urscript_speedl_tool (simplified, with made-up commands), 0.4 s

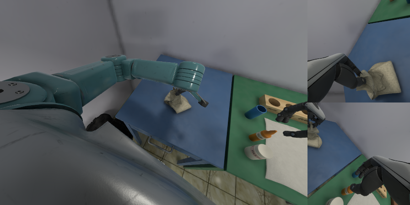R 404 303 107, 0 100 0, 26 0 97, 29, tips 15 25 124, 21 69 125, 4 69 125. L 119 389 308, -21 97 12, -51 0 -86, 0, tips 16 -34 125, 17 -52 126, 6 -45 63. Base. Camera 605, 0 85 53, 100 0 0

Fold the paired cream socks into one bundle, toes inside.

right: speedl(in_tool([0.000, 0.000, 0.000, 0.00, 0.00, 0.00]), a=5)
right: rq_move(177)
right: set_thumb([0.000, 0.000, 0.000])
right: set_index([0.000, 0.000, 0.000])
right: set_middle([0.000, 0.000, 0.000])
left: speedl(in_tool([0.095, -0.006, 0.050, 0.05, -0.66, 0.11]), a=5)
left: rq_move(254)
left: set_thumb([0.000, 0.000, 0.000])
left: set_index([0.000, 0.000, 0.000])
left: set_middle([0.000, 0.000, 0.000])
set_base([0.000, 0.000, 0.000])
